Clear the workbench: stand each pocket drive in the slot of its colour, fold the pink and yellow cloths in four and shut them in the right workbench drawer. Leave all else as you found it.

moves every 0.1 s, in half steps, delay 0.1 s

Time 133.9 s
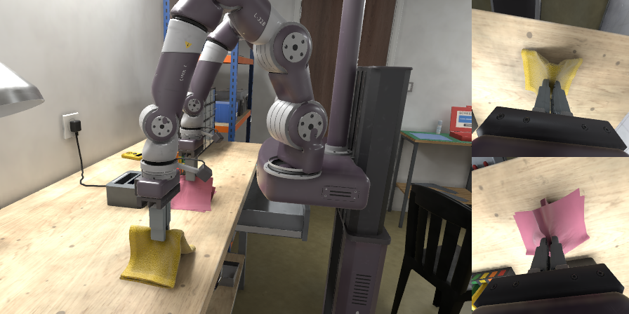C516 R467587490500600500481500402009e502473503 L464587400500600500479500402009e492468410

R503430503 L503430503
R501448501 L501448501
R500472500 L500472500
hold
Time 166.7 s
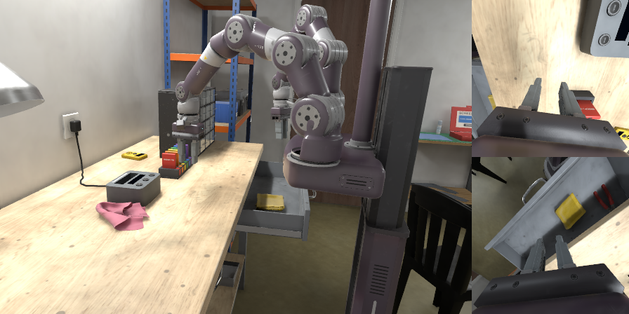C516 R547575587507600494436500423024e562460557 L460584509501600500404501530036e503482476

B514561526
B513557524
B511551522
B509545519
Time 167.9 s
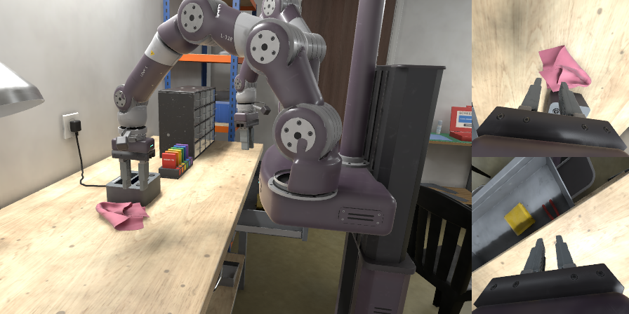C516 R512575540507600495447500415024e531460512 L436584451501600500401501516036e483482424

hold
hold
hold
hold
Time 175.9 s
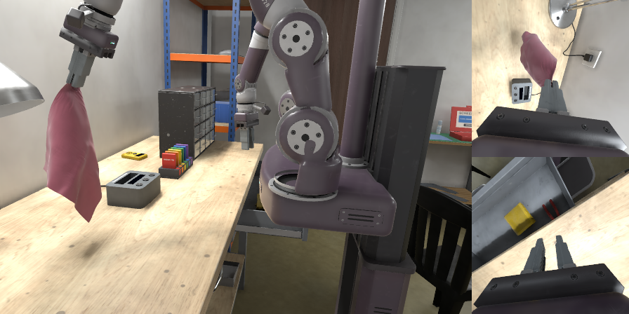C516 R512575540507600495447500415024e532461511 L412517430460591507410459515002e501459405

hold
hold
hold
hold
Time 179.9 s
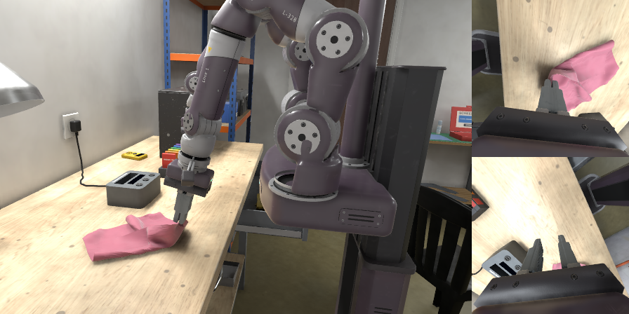C516 R471574488503600501587498450032e514463489 L472591419480598503403480516002e509471406

R466498457497462503500 L548536493500500492500
R473498467497470503500 L537524496500500494500
R482498478497480503500 L521512498
R490498485499488501500
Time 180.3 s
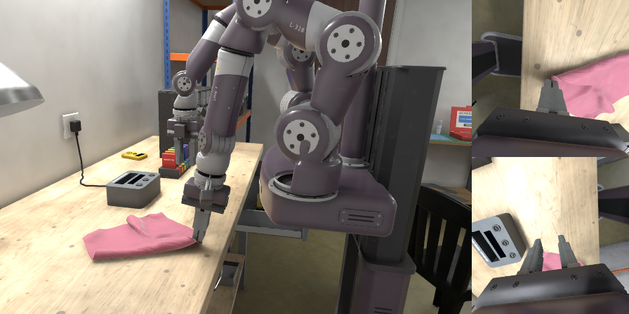C516 R464573479501600501597499478032e510465485 L482600418486599503402486516002e511477406

R495498493499494501500
hold
hold
hold
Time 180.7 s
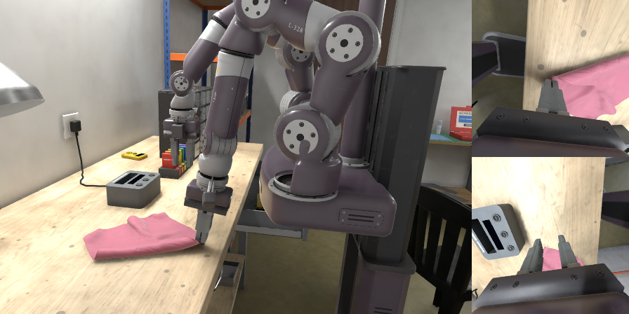C516 R462573477500600500599500484032e509466484 L483600418486599503402486516002e510477407

hold
hold
hold
L501500501
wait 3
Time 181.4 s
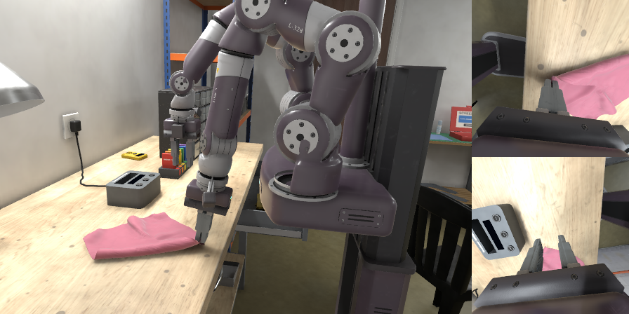C516 R462573477500600500599500483032e509466484 L483600418486599502402486516002e510477407

R495510479500462500503
R490522458500426500500
R487528450500412500500
R487528450500410500500
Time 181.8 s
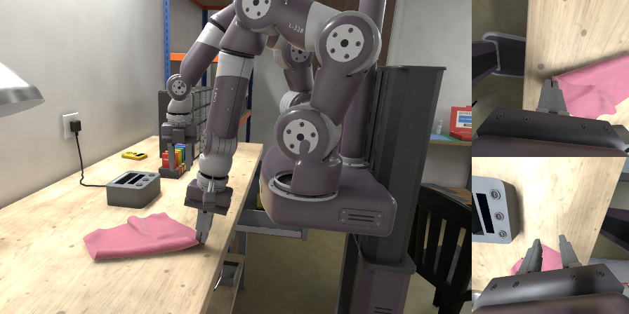C516 R461577471500600500598500518035e506467481 L483600418486599502402486516002e510477407

R487526450500410500500
R485526451500410500500
R485526451497410500500
R487526450497410500500
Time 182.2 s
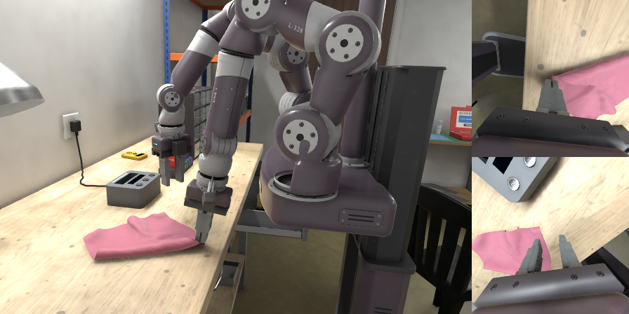C516 R457583460500600501566499575035e501473475 L483600418486599502402486516002e510477407

R487526450499410501500
R488526454499416501500
R493516472499448499500
R498504490500482500500
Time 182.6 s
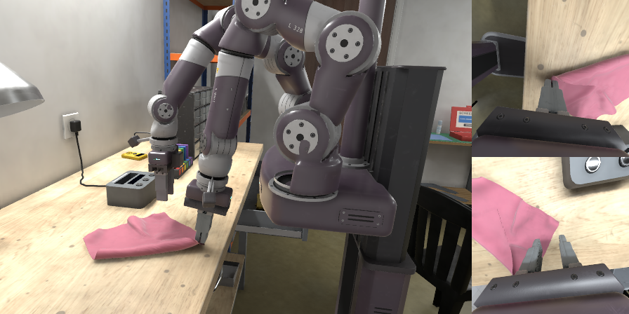C516 R454588450500600501509499600035e497479468 L483600418486599502402486516002e510477407

R500498500499498501500 L501498501
hold
hold
R496506504500498500500
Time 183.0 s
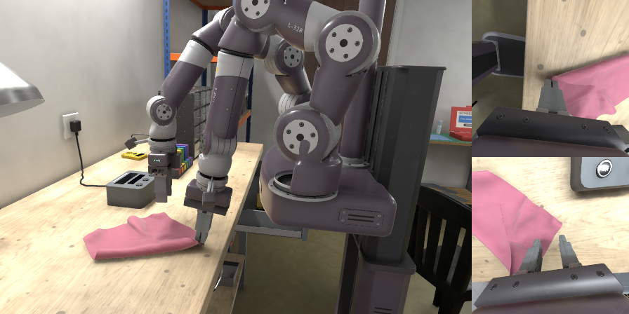C516 R454588450500600500506500600035e496479468 L483600418486599502402486516002e510477407

R489516506500494500500
R486534506499494501500
R488548508499494501500
R492556506
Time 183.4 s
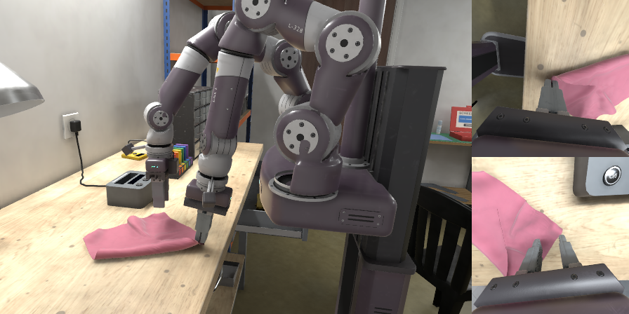C516 R451594451500600500502500600035e493483467 L483600418486599502402486516002e510477407

R500556503
R503542500
R503526500
R503512500
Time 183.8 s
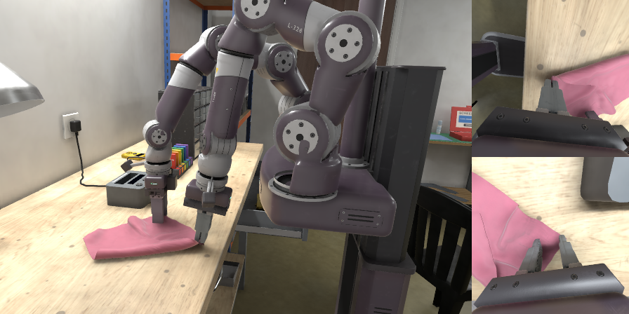C516 R450604451500600500501500600035e488491466 L483600418486599502402486516002e510477407

R504510501500500500497
hold
hold
hold
hold
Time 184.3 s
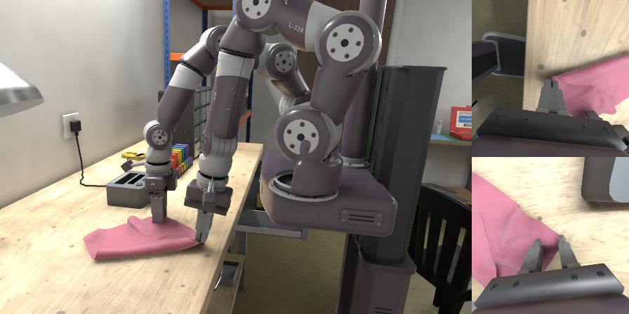C516 R450604451499600500501500600032e488491466 L483600418486599502402486516002e510477407

R504508501501500499490
R504504501501500499490
R503504503500500500490
R503504503500500500490
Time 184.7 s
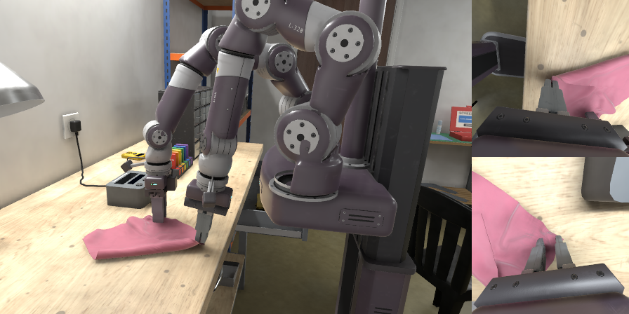C516 R450604451499600500501500600020e488491466 L483600418486599502402486516002e510477407

R504504501500500500493
R504504501500500500494
R504504501499500499495
hold
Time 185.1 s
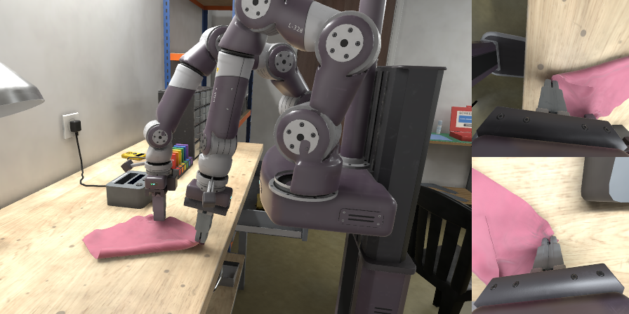C516 R450604451499600500501500600003e488491466 L483600418486599503402486516002e510477407

R503504503501500499500
hold
hold
hold
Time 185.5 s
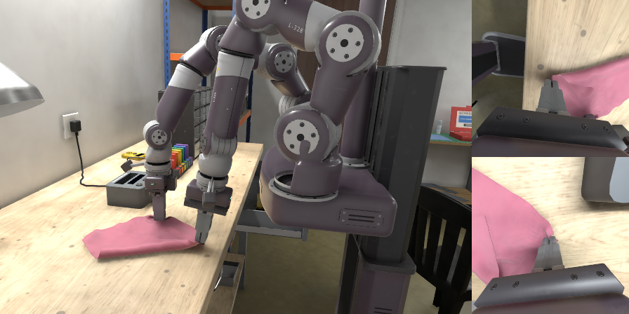C516 R450604451500600500501500600002e488491466 L483600418486599503402486516002e510477407

R502478504502502507500 L497494500497502492500
R500450506502506515500 L493484499497504486500
R495438506500512511500 L486468498497504489500
R493438507500514503500 L480452495498504496500
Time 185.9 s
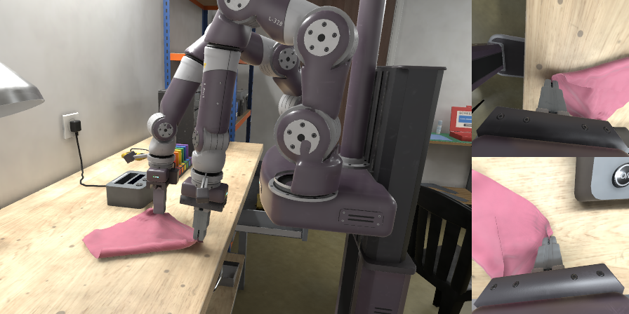C516 R450598451493600501504500600002e491486467 L481598417492600501402492518002e502474410

R493438510500516500500 L479442494499506501500
R492440512500518503500 L476440494499508504500
R489442512500522503500 L470442494499508504500
R486442512500522503500 L467442494499508501500
